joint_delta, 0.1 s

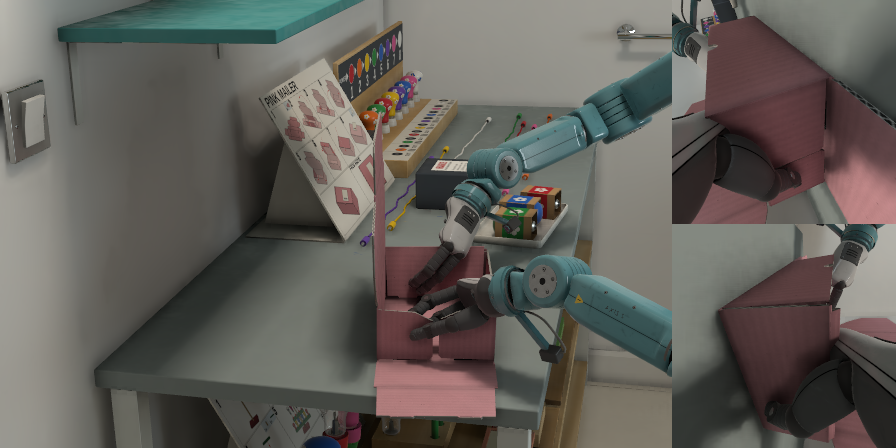R joints 52 41 -69 94 70 -27 -69, 543 -102 29, 65 11 -75, -10 99 6, 16, tips 15 34 122, 21 65 125, 4 65 124. L joints 11 26 -32 112 7 -34 -53, 516 131 45, 86 20 -47, -23 97 -1, 0, tips 15 -41 124, 20 -52 125, 1 -53 124. Torso joints 322. Base. Camera 331 1531 653, 20 -93 -30, -98 -20 -3

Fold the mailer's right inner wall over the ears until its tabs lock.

R495497492480523521456484t502513496i500488497m500497499 L498497503495487517496501t508462477i500522489m504514492 B500500500
